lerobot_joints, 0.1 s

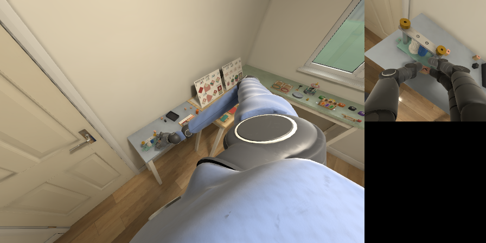R joints 54 64 -108 120 9 -46 149, 636 -285 77, 67 16 -72, 48 -84 25, 13, tips 0 -18 176, 15 15 177, -15 20 178. Torso joints 922. Base. Head -43 49. Camera 113 -62 935, 48 -45 -76, -68 -73 0
{"j1.pos": 54.2, "j2.pos": 64.1, "j3.pos": -108.5, "j4.pos": 120.2, "j5.pos": 9.4, "j6.pos": -46.1, "j7.pos": 148.6, "grip.pos": 8, "thumb_x.pos": 0.0, "thumb_y.pos": -17.9, "thumb_z.pos": 175.8, "index_x.pos": 15.2, "index_y.pos": 15.2, "index_z.pos": 177.1, "middle_x.pos": -15.2, "middle_y.pos": 19.8, "middle_z.pos": 178.4, "t1.pos": 922.3, "forward.pos": 0.0, "left.pos": 0.0, "turn_left.pos": 0.0, "pan.pos": -43.2, "tilt.pos": 48.8}

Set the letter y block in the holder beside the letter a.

{"j1.pos": 57.0, "j2.pos": 70.4, "j3.pos": -107.9, "j4.pos": 118.8, "j5.pos": 3.3, "j6.pos": -31.6, "j7.pos": 145.3, "grip.pos": 0, "thumb_x.pos": 0.0, "thumb_y.pos": -15.0, "thumb_z.pos": 174.5, "index_x.pos": 15.2, "index_y.pos": 16.0, "index_z.pos": 177.0, "middle_x.pos": -15.2, "middle_y.pos": 15.4, "middle_z.pos": 177.1, "t1.pos": 922.3, "forward.pos": 0.0, "left.pos": 0.0, "turn_left.pos": 0.0, "pan.pos": -43.1, "tilt.pos": 48.8}
